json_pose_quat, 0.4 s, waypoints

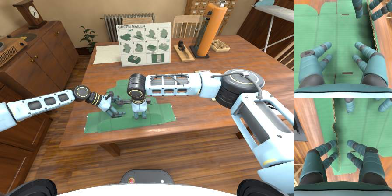R 424 38 62, 11 1 -99, 99 11 11, 23, tips 18 -22 131, 19 17 130, -19 17 130, -19 -21 131. L 465 148 30, 9 -70 -71, -99 -13 0, 54, tips 19 35 131, 19 -35 131, -19 -37 131, -19 33 131. Base. Head 0 52. Camera 127 1 558, 62 0 -78, 0 -100 0
{"right": {"position": [0.424, 0.038, 0.062], "rotation": [0.038, 0.664, 0.745, 0.041], "gripper": 0.023, "thumb": [0.018, -0.022, 0.131], "index": [0.019, 0.017, 0.130], "middle": [-0.019, 0.017, 0.130], "ring": [-0.019, -0.021, 0.131]}, "left": {"position": [0.465, 0.148, 0.030], "rotation": [0.253, 0.694, -0.610, 0.287], "gripper": 0.054, "thumb": [0.019, 0.035, 0.131], "index": [0.019, -0.035, 0.131], "middle": [-0.019, -0.037, 0.131], "ring": [-0.019, 0.033, 0.131]}, "base": [0.000, 0.000, 0.000], "head": [0.001, 0.902]}

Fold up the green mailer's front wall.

{"right": {"position": [0.404, 0.035, 0.071], "rotation": [0.053, 0.663, 0.744, 0.061], "gripper": 0.024, "thumb": [0.018, -0.021, 0.130], "index": [0.019, 0.019, 0.131], "middle": [-0.019, 0.019, 0.131], "ring": [-0.019, -0.020, 0.131]}, "left": {"position": [0.464, 0.152, 0.033], "rotation": [0.255, 0.695, -0.609, 0.285], "gripper": 0.055, "thumb": [0.019, 0.036, 0.131], "middle": [-0.019, -0.032, 0.131], "ring": [-0.019, 0.040, 0.131]}}
